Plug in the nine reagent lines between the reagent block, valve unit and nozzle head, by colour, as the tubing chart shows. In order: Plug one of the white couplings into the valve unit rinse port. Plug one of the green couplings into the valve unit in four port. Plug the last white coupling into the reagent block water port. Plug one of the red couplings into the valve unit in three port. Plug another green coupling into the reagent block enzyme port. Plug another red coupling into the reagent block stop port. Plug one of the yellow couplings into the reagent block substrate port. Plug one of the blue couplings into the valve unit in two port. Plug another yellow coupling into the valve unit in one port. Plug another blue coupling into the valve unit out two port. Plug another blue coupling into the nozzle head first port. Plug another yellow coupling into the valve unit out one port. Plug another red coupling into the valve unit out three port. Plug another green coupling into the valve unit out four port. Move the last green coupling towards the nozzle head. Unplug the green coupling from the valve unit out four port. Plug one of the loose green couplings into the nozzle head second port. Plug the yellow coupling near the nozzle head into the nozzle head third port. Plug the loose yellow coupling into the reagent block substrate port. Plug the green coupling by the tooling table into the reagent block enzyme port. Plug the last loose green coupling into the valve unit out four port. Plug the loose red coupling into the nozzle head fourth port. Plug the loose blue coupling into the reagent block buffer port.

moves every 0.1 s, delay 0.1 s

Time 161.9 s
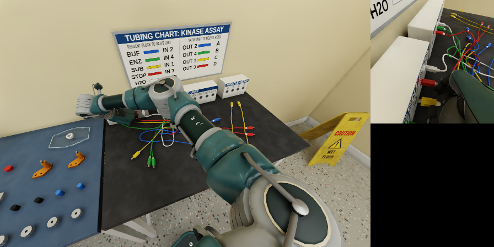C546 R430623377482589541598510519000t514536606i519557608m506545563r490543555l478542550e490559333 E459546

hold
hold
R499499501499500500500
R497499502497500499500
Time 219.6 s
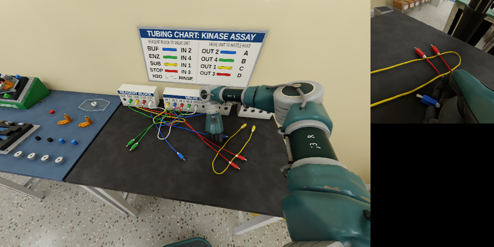C546 R545633355531595502489506401004t517533607i518561607m507544574r490540566l479539560e572555320 E488546

Rt501505496i501494497m500500499r500500499l500501498
Rt502513492i503487493m500500497r500500497l500500497
Rt502518489i503482490l501500497
Ri502485491m500500497r500500497l501500497
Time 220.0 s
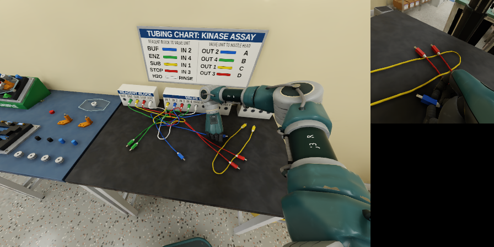C546 R545633355531595503489506401001t518535605i521558606m507544572r490540564l479539558e572555320 E488546

Rt503519490i501483491m500500497r500500497
Rt503519490m500500497l500500498
Rm500500497r500500497l500500498
Rt503519489m500500497l500501498
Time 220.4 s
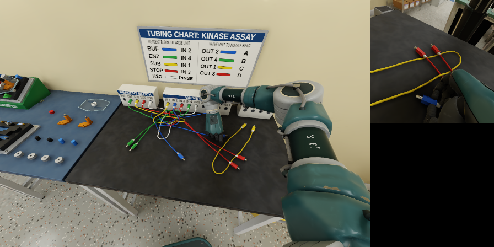C546 R545633355531595503489506401000t517535606i519557606m507544568r490540561l479539555e572555320 E488546

hold
Rm500500497r500501498l500501498
hold
hold
